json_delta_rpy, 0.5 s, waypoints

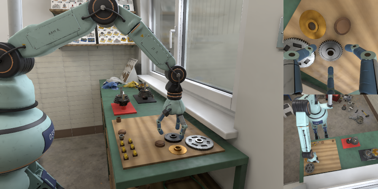R 570 -92 45, 0 0 -100, -26 97 0, 85, tips 0 -51 146, 44 25 147, -44 25 147. Base. Camera 257 -753 403, 25 93 -26, 97 -26 -2

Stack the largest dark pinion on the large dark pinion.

{"arm": {"position": {"x": 0.1, "y": -0.1, "z": -22.5}, "thumb": {"thumb_x": 0.0, "thumb_y": 0.1, "thumb_z": 0.6}, "index": {"index_x": 1.2, "index_y": 0.6, "index_z": -1.0}, "middle": {"middle_x": -1.4, "middle_y": 0.9, "middle_z": -1.0}}, "base": {"forward": -0.4, "left": 0.1, "turn_left": 0.0}}
